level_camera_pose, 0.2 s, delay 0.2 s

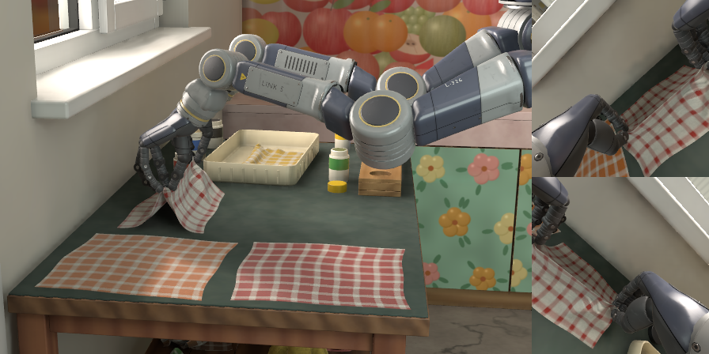R -148 418 1692, -1 100 0, -100 -1 2, 0, tips 16 33 123, 21 48 125, 4 46 125, -13 47 121, -28 49 110. L -174 417 1500, -1 100 0, 97 1 -25, 5, tips 15 -35 123, 21 -48 125, 4 -63 124, -13 -49 122, -28 -51 109. Base. Camera 1278, 0 26 97, 100 0 0
R463604673499600500400499502000t500500500i500500500m500500500r500500500l500500500 L456604625499600500597501475005t500500500i500500500m500500500r500500500l500500500 B500500500

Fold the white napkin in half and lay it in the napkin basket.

R464593673499600500400499502000t500512496i499492497m500497498r500501500 L457593624499600500597501475000t502490497i499508497
